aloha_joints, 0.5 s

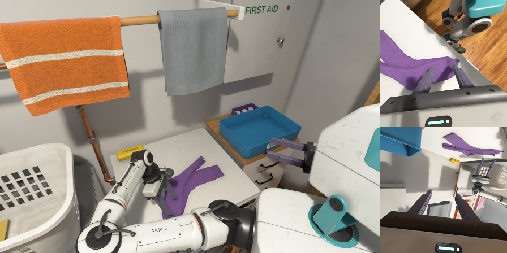R joints 97 43 -95 124 153 0 121, 405 106 264, 18 98 -5, -98 18 -1, 76. L joints 69 131 -75 123 122 -83 -95, 173 452 57, 3 -36 -93, -100 -8 0, 60. Torso joints 291. Base. Camera -250 248 808, 76 23 -60, 29 -96 1
[1.204, 2.294, -1.309, 2.147, 2.132, -1.455, -1.666, 0.47, 1.698, 0.754, -1.665, 2.159, 2.665, 0.007, 2.108, 0.59, 0.291, 0.000, 0.000, 0.000]

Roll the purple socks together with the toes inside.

[1.205, 2.279, -1.462, 2.147, 2.072, -1.330, -1.699, 0.47, 1.703, 0.751, -1.669, 2.156, 2.667, 0.007, 2.110, 0.59, 0.291, 0.000, 0.000, 0.000]
